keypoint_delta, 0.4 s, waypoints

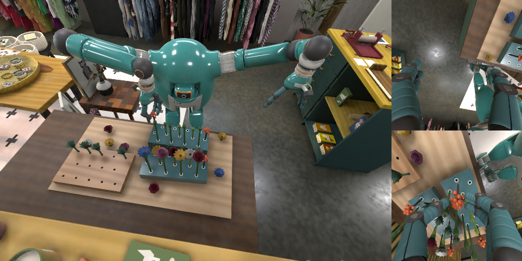R -168 613 564, 0 100 0, 49 0 87, 28, tips 0 -22 145, 12 22 146, -12 22 146. L 388 500 537, 0 100 0, -100 0 -7, 126, tips 0 75 145, 12 -74 147, -12 -74 147. Base. Camera 823, 4 79 61, 100 -5 0

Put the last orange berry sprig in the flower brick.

R490520508505499505491501480t500507498i500495499m500493498 L500500500 B500500500
